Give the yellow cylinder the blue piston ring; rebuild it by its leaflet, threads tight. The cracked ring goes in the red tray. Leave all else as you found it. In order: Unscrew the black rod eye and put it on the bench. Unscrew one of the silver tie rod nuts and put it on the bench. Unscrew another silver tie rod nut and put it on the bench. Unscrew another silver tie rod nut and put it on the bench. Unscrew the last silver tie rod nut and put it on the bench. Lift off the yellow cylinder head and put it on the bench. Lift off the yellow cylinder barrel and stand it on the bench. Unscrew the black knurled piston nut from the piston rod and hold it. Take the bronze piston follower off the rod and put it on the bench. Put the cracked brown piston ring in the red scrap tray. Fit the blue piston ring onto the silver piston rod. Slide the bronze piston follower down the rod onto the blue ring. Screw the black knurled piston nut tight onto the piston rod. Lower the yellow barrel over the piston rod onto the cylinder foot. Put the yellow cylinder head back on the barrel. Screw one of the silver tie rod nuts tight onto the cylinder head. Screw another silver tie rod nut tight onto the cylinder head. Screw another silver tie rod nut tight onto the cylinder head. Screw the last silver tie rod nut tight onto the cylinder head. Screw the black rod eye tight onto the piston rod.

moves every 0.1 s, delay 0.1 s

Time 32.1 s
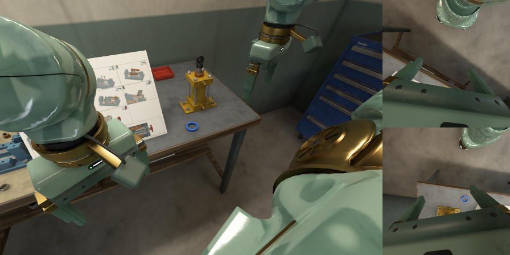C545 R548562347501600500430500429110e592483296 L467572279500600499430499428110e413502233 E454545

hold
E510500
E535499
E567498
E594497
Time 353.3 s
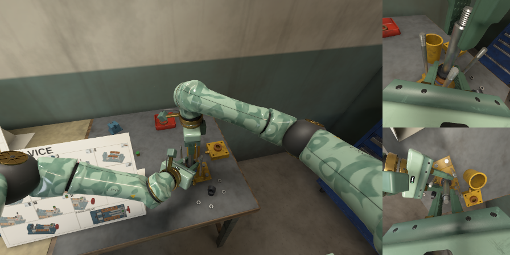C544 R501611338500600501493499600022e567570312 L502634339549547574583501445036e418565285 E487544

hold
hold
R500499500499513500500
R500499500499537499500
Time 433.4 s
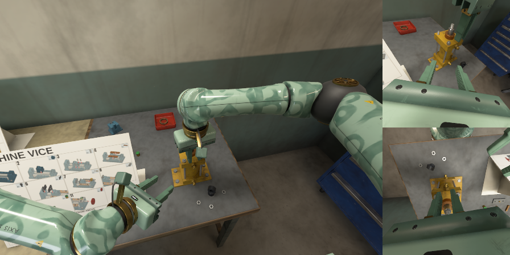C544 R508612325498600501413499450021e579550315 L480614306548549573584500445048e390554272 E487544

R542531488500457499500
R537535488500457499500
R534539489500457499500
R529541491501458500500
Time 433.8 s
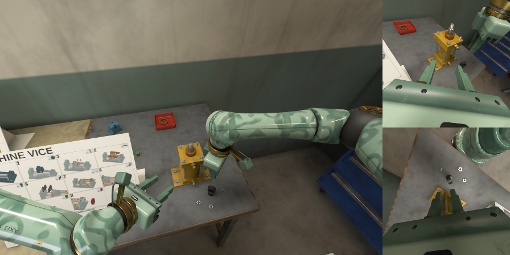C544 R523626321499600500455500411021e592559309 L480614306548549573584500445048e389554272 E487544

R524543492500459500500
R516537495500466499500
R508529497501474500500
R503522498501484500500
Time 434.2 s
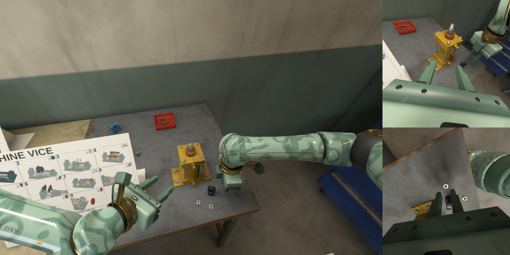C544 R532643318499600500510500400021e599569301 L480614306548549573584500445048e389554272 E487544

R501515499500492500500
R500508500
hold
R500500500501500500500
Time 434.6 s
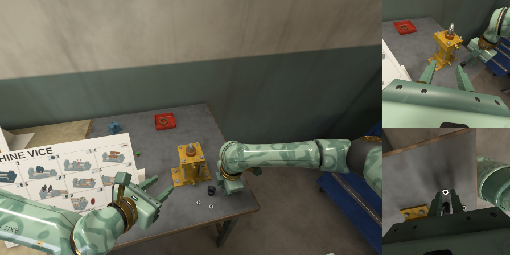C544 R532649318499600500521500402021e598572299 L480614306548549573584500445048e390554272 E487544

hold
R500499499
hold
hold
R500505501
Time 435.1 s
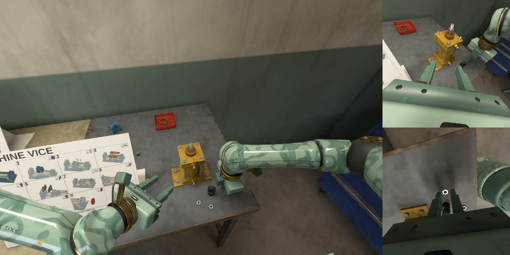C544 R532649318499600501522501402021e598572299 L480614306548549573584500445048e390554272 E487544

R499509502500499500500
R499509501
R500507500
R500504499
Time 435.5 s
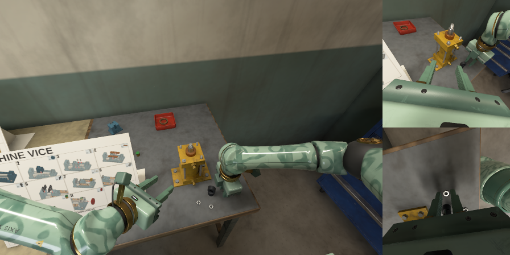C544 R532652318499600500522501403021e597574299 L480614306548549573584500445048e390554272 E487544

hold
hold
R500499500500500500486
hold
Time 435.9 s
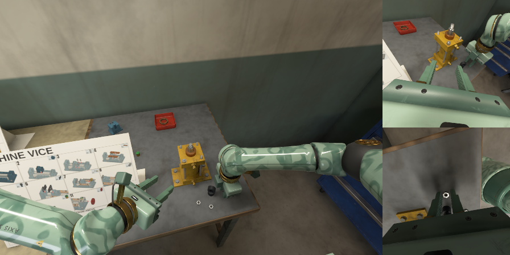C544 R532653318499600501522501403021e597574299 L480614306548549573584500445048e390554272 E487544

hold
hold
hold
R500500499500500500504
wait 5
R500488501500490500500
R499476502500479500500
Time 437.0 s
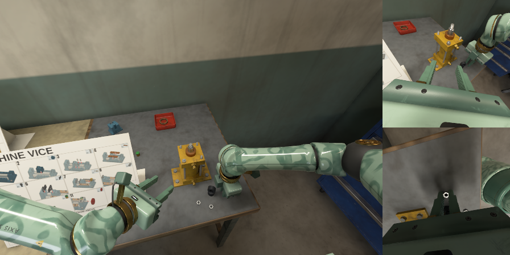C544 R532653318499600500525501403012e598573299 L480614306548549573584500445048e390554272 E487544

R497468504500467500500
R494463507500456500500
R491463510500451500500
R488464513500450499500
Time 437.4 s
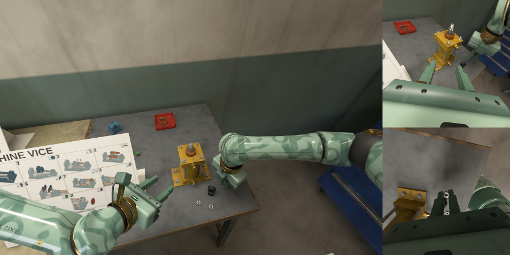C544 R531640320499600501566501425012e598568302 L480614306548549573584500445048e389554272 E487544

R486465515500450499500
R485466517500450500500
R484468518500450500500
R482469520500450500500
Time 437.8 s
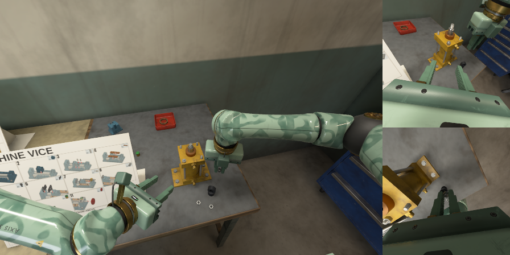C544 R525624327499600500600501493012e594561307 L480614306548549573584500445048e390554272 E487544

R481471521500450500500
R480473522500450500500
R479475524500449501500
R479480524501452501500
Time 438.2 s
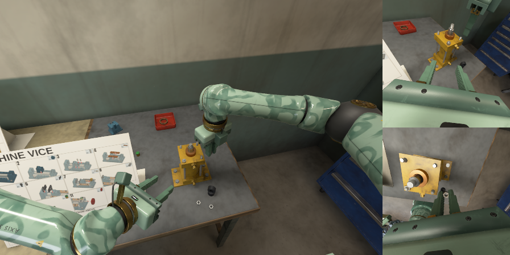C544 R517611336500600500576500565012e584557312 L480614306548549573584500445048e390554272 E487544

R481489520501460501500
R484497516501467500500
R490506511501474500500
R495513506501480500500
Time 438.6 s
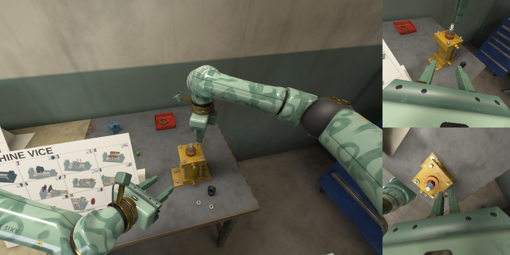C544 R508606346500600500522500598012e573557315 L480614306548549573584500445048e390554272 E487544

R498515502501489500500
R500514500
R500508499
R500502499500500500500
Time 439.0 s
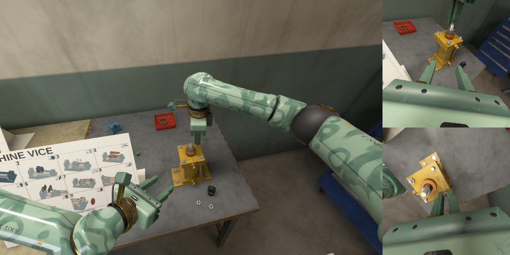C544 R507612348500600501503499600012e570562314 L480614306548549573584500445048e390554272 E487544

hold
hold
hold
R500500500500492501500
R500501500500485501500
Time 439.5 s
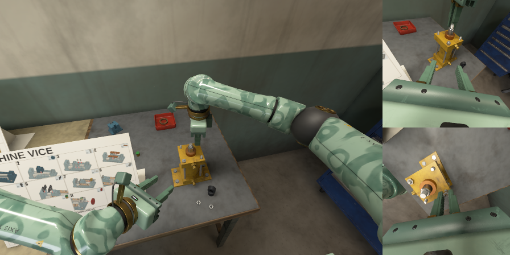C544 R507612348500600501501499600012e570563314 L480614306548549573584500445048e390554272 E487544

R500502500500487500500
R500502500500492500500
R500504499500496500500
R500505499
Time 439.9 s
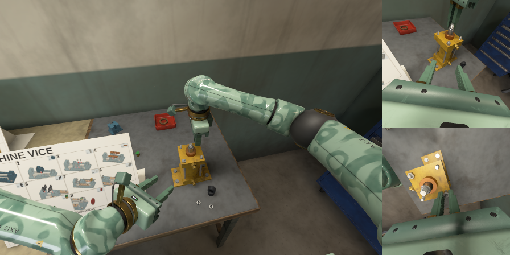C544 R507613348499600501484499599012e570564314 L480614306548549573584500445048e390554272 E487544

R500503500
hold
hold
R500501500500524500500
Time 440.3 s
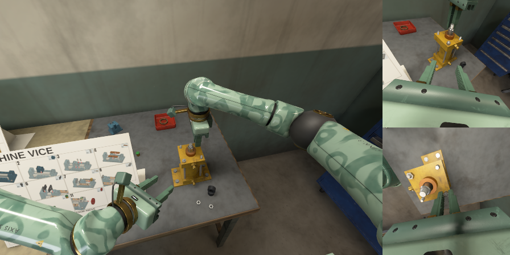C544 R507614348499600501484499599012e570565314 L480614306548549573584500445048e390554272 E487544

R500501500500548499500
R500501500500556499500
R500501500500557499500
R500501500500557499500
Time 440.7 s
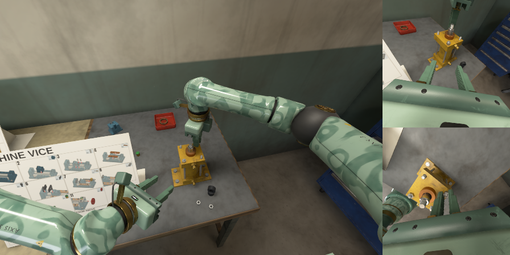C544 R507614348500600500559500581012e570561315 L480614306548549573584500445048e390554272 E487544

R500501500501556499500
R500501500501556499500
R500501500500557499500
R500501500500558499500
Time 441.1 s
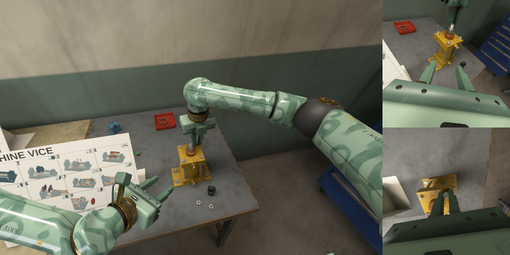C544 R507614348501600500600499507012e570557316 L480614306548549573584500445048e390554272 E487544

R500500500500557499500
R500500501500556500500
R499500501500556500500
R499500501500557499500
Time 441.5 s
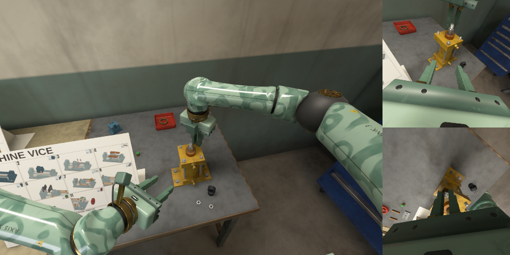C544 R507615348500600499576499436012e570554317 L480614306548549573584500445048e389554272 E487544

R499500501500555499500
R499500501500555499500
R499500501500556500500
R499500501500557500500
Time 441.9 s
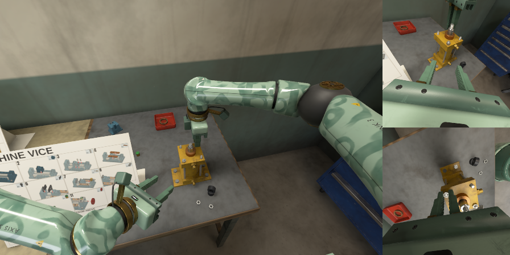C544 R506615348500600499501499400012e570550317 L480614306548549573584500445048e389554272 E487544

R499500501500557500500
R499499502500556500500
R499499502500555500500
R499499502501556500500
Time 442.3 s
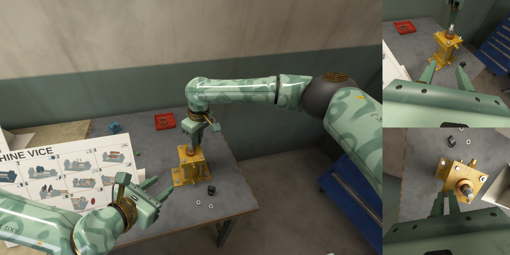C544 R506615348499600498424498435012e570545318 L480614306548549573584500445048e389554272 E487544

R499499502501556499500
R499499502500556500500e496485501
R499499502501556500500
R499499502501557500500
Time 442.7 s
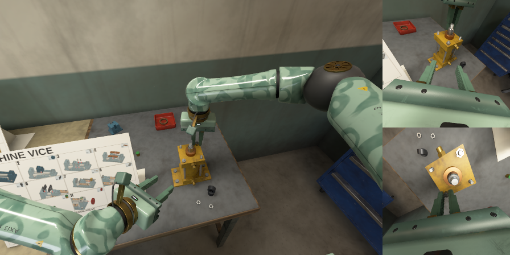C544 R507615348499600499401499516012e569540318 L480614306548549573584500445048e389554272 E487544

R499499502501552500500
R499499502501532500500
hold
hold
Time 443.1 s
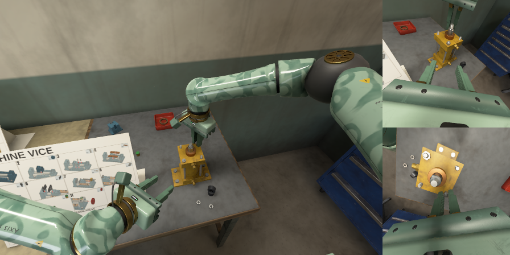C544 R507615347499600500429500570012e567535318 L480614306548549573584500445048e389554272 E487544

hold
R499498502501500501510
R499498502501500501509
hold
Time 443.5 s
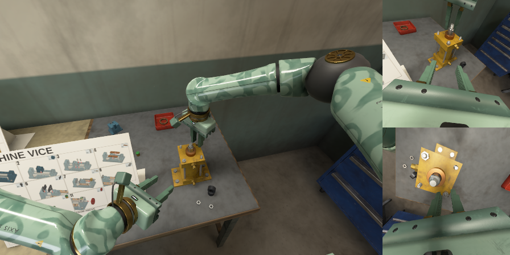C544 R507615348498600500429499571021e567535318 L480614306548549573584500445048e390554272 E487544

R500500500
R500500499500489500500
R500500499500471500500
R500500500500456500500
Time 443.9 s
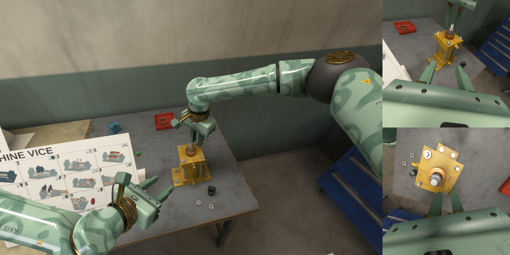C544 R507615348498600500416499554021e568536318 L480614306548549573584500445048e390554272 E487544

R500500499500447500500
R500499499500444500500
R500500499500443500500
R500500499500442500500
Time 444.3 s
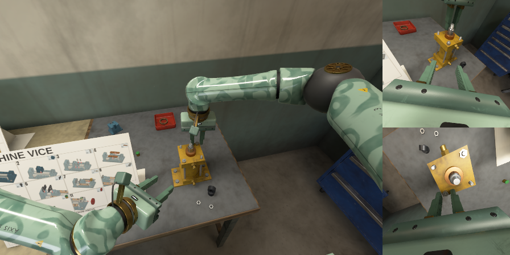C544 R506614348499600499401499483021e569541318 L480614306548549573584500445048e389554272 E487544

R500500499500443500500
R501500499500443500500
R501500499500443500500e501508499
R500500499500443501500
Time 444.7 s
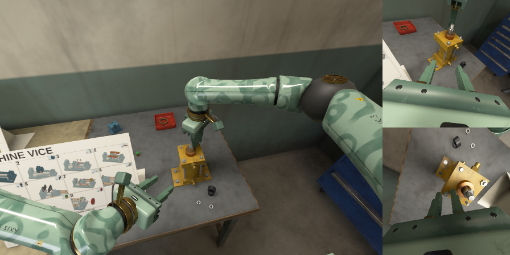C544 R507615348500600499451499413021e570546317 L480614306548549573584500445048e390554272 E487544

R500500500500442501500
R501500500500442500500
R500500500500443500500
R500500499500442501500
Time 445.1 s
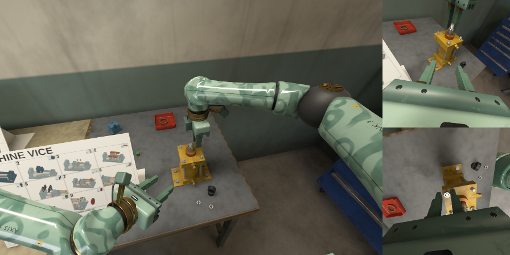C544 R507615348501600498547498412021e570552317 L480614306548549573584500445048e390554272 E487544

R500500499500443501500
R500500499501443501500
R500500499501443501500
R500499500500443500500
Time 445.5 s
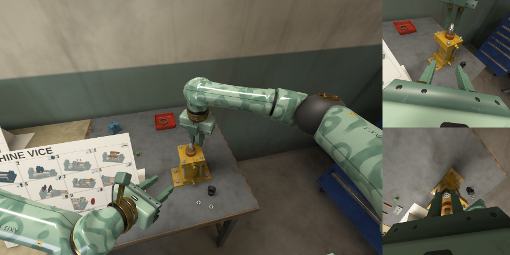C544 R506615348500600499595500470021e570556316 L480614306548549573584500445048e390554272 E487544

R500499500500443500500
R500500499500442501500
R500500499500443501500
R500500499500442501500
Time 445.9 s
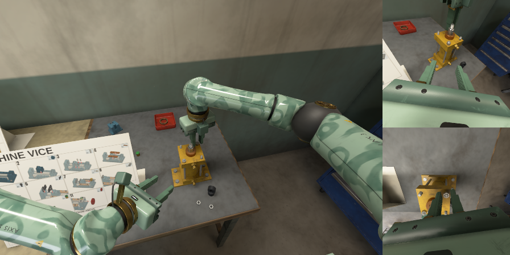C544 R507615348500600500584500555021e570560315 L480614306548549573584500445048e390554272 E487544

R500500500500443501500
R500500500500457501486
R500500499500480500500
hold
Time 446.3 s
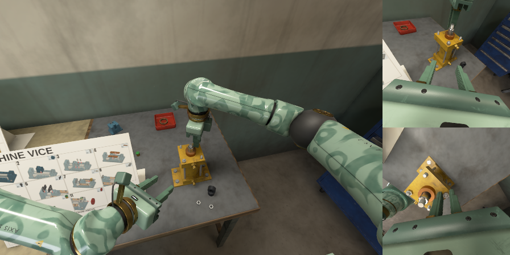C544 R506615348500600500525500597012e570565314 L480614306548549573584500445048e390554272 E487544

hold
R501500500500513500500
R501500500500536500500
R501499500501552499500
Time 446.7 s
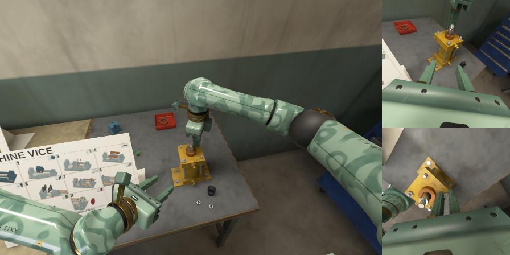C544 R507615348500600500540500591012e570564314 L480614306548549573584500445048e390554272 E487544

R501499500500556499500
R500499500500556499500
R500499500500556499500
R500499500500557499500
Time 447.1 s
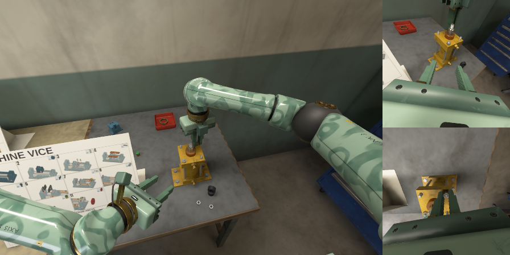C544 R507615348500600500596500530012e570560315 L480614306548549573584500445048e390554272 E487544

R500499500500556499500e498486504
R500499500500556499500
R500499500500556499500
R500499500500557499500
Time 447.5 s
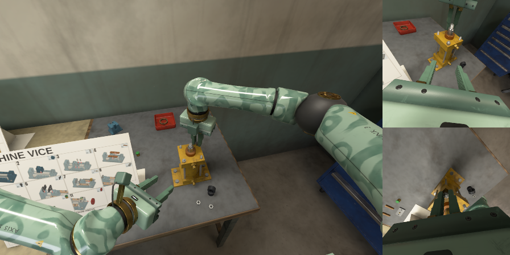C544 R507615348500600499584500446012e570555316 L480614306548549573584500445048e389554272 E487544

R499499500500557499500
R499499500500556499500
R499499500500556499500
R499499501500555500500
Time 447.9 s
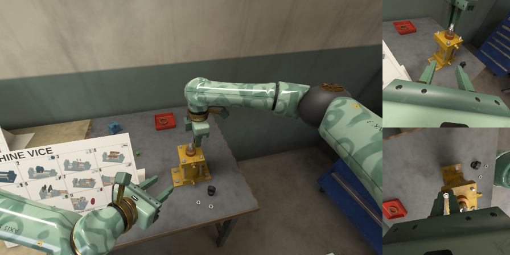C544 R507615348500600499512499401012e570551317 L480614306548549573584500445048e389554272 E487544

R499499501500556500500
R499498501500557500500
R499498502500557500500
R499498502500557500500
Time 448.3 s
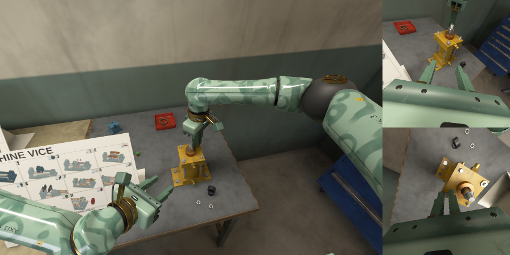C544 R507615347499600498432498427012e570546317 L480614306548549573584500445048e389554272 E487544

R499498502501556500500e498485501
R499498502501557499500
R499498503501557499500
R499498503501557500500
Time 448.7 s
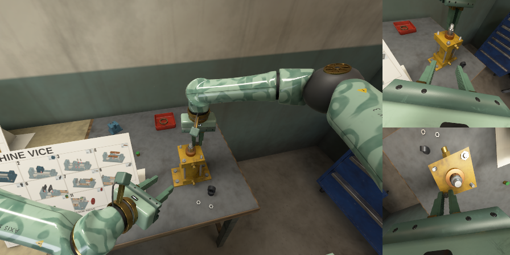C544 R507615347499600499401499517012e568540318 L480614306548549573584500445048e389554272 E487544

R499498503501555500500
R499498503501542500500
R499498503501521500500
hold
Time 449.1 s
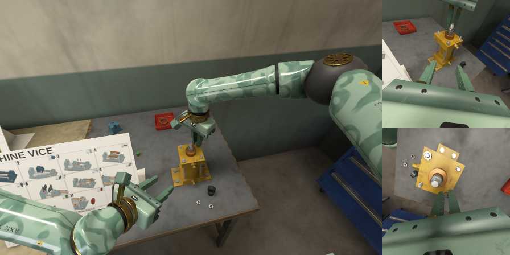C544 R507616347499600499428500569012e567536318 L480614306548549573584500445048e389554272 E487544

hold
R499498503501499500510
R499498503501499500509
R500499501501499500500
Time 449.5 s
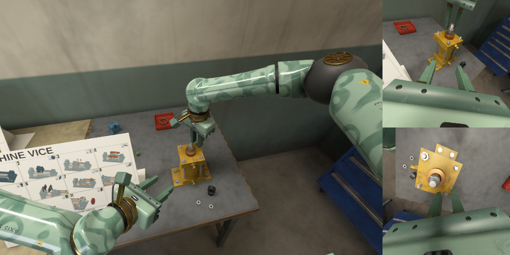C544 R506615348499600500429499571022e567536318 L480614306548549573584500445048e390554272 E487544

hold
R500499499500496500500
R500499499500476500500
R500500499500454500500
